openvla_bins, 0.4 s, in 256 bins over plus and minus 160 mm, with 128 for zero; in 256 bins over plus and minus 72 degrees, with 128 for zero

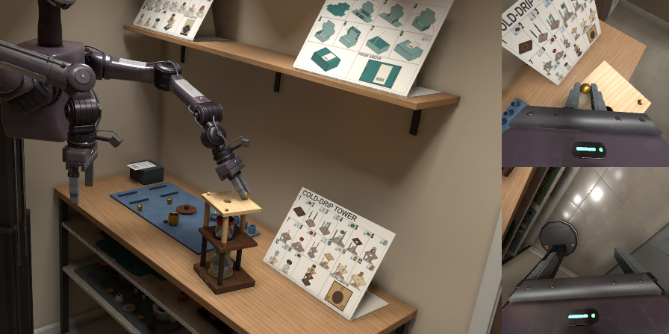R -428 59 1459, -10 94 33, -3 33 -94, 110. L -20 85 1852, 48 87 9, -34 28 -90, 19. Base. Camera 997, 10 -94 -33

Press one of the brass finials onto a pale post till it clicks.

128 128 128 128 128 128 255 128 127 128 128 128 128 0 128 128 128
